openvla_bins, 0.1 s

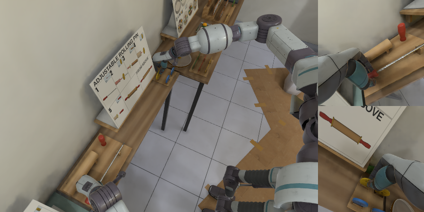R -1 -218 1264, -6 56 83, -91 -38 19, 0, tips 21 48 154, 24 71 156, 8 55 93. L -283 368 885, -5 55 83, 90 38 -20, 23, tips 22 -35 153, 30 -78 155, 6 -80 155. Base. Camera 1804, 6 -55 -83

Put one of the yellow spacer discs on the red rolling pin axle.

128 128 128 128 128 128 0 129 132 127 129 125 127 128 128 126 128 128 128 128 128 128 14 128 127 128 128 124 127 128 124 127 128 128 128
